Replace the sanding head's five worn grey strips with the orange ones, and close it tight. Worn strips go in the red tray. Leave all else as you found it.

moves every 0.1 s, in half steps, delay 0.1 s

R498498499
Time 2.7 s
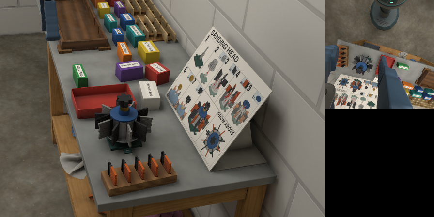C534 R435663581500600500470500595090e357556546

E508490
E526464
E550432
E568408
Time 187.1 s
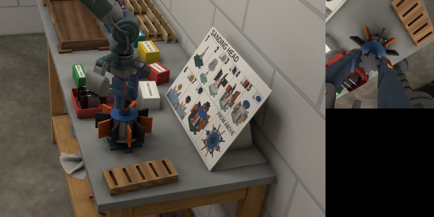C534 R488716571500600500443500417043e415590554

R494496499500502500490
R496496498500502500490
R494496499500506500490
R491496501500526500500
R489496505500554500500
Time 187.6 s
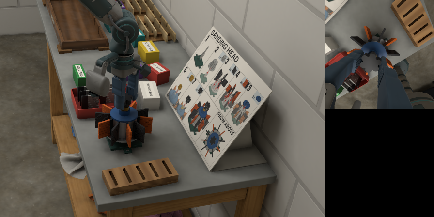C534 R488716571500600500442500418042e415590555

R486496511500586500500
R486496517500608500500
R491496520500618500500
R495496522502618501500
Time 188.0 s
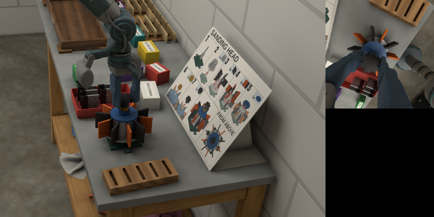C534 R486716573500600500408500462042e414589556

R500496522502618500500
R505496522502618500500
R509496520502618500500
R515496517502618499500
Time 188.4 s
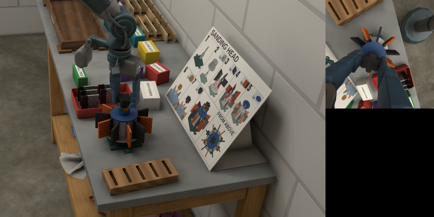C534 R486716577500600499411500546042e414590558

R519496513503618497500
R521496509502618497500
R522496504502618496500
R523496499501618496500
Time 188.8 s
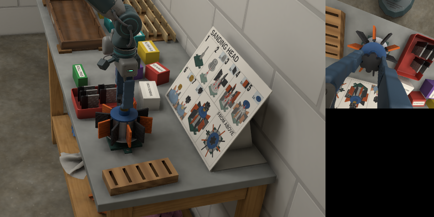C534 R489716580499600499477500597042e416593560

R522496492500618496500
R522496487499618496500
R519496483498618496500
R515496479500618497500
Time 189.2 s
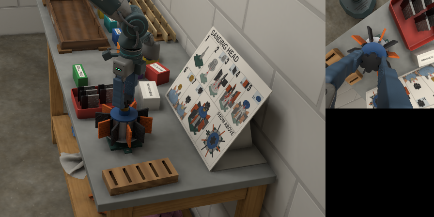C534 R493716580499600500559501581042e418595559

R510496477500618497500
R507496474499618497500
R502496473499620498500
R496496474498620498500
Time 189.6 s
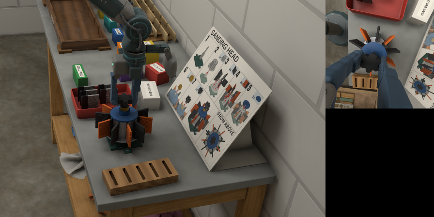C534 R495716576499600501600501507042e419596557

R490496475498618498500
R487496477497614499500
R486496483497596499500
R487496487499572499500
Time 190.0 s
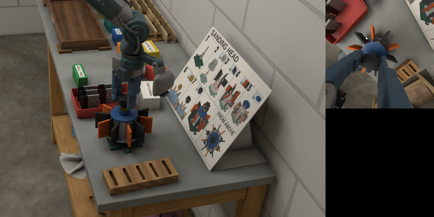C534 R494716572500600501571501429042e418594555

R491496491498540499500
hold
R495496496498502499500
hold
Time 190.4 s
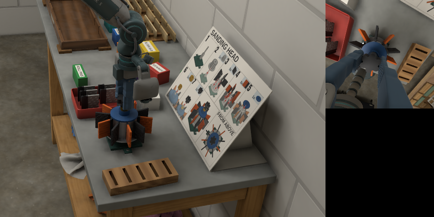C534 R493716571500600501542501409042e418593554

hold
R498496495498498499518
hold
R497496496
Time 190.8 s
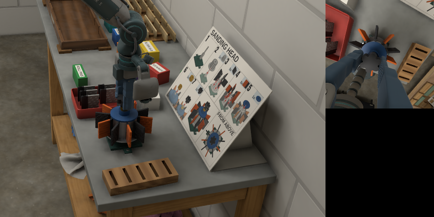C534 R493716570500600501542501409050e418593554

hold
R500498500500496500500
R505498498500474500500
R512498497500446500500
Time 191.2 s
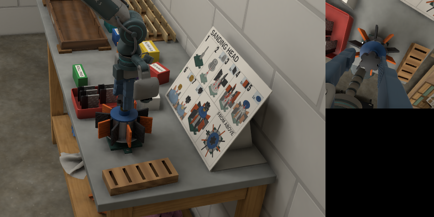C534 R493716570500600500545500411060e417593554

R518498505500414500500
R517498515500392500500
R511498523500384500500
R505496527500382500500
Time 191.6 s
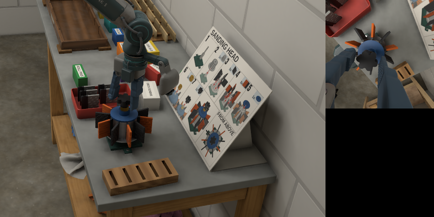C534 R497716572499600500590501457060e419596555

R500496530499382498500
R494496529500380498500
R488498525500380500500
R482498524500382500500
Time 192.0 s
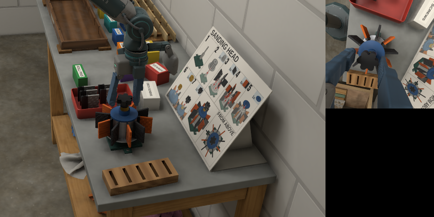C534 R497716578500600500591500541060e420597558

R477498519502382501500
R475496515501382501500
R472496509500382500500
R469498504500382500500
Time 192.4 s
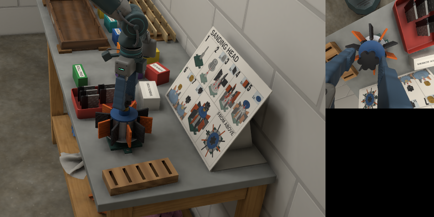C534 R493716582500600500529500596060e418595560

R469498497500382502500
R472498491500382502500
R475498485499382502500
R476496481500382500500
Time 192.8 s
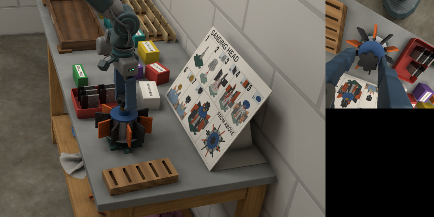C534 R487716581500600500446500584060e415592560

R481496476500382500500
R486498473498380501500
R493498472498380501500
R499498471498382500500
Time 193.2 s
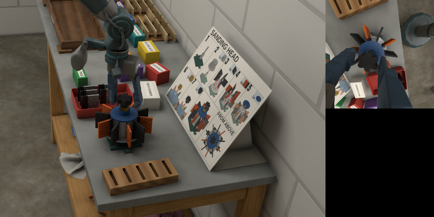C534 R484716576500600500401500513060e413589558

R504498472500382500500
R509498475500386500500
R514498484500404500500
R515496496498426499460
